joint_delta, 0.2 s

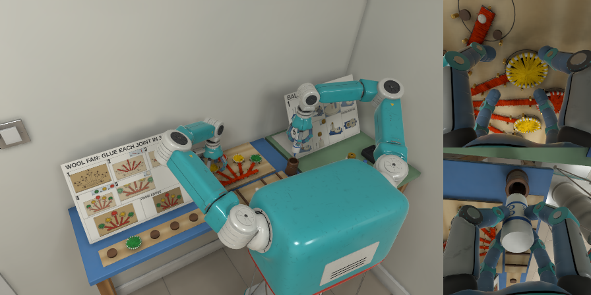R joints 110 62 -81 114 113 -87 -72, 401 -173 983, 0 0 -100, -83 56 0, 26, tips 0 -20 123, 20 0 123, 0 19 123, -20 0 123. L joints 105 44 -103 85 -70 68 103, 524 153 843, 0 0 -100, 68 74 0, 66, tips 0 39 123, 39 0 123, 0 -40 123, -39 0 123. Torso joints 337. Base. Camera -418 555 1834, 69 -32 -65, -41 -91 2

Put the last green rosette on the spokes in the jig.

R500500500500500500500485t500508497i484504493m500481490r517504493 L520575485644473475573501t500501500i501500500m500499500r499500500 B500500500
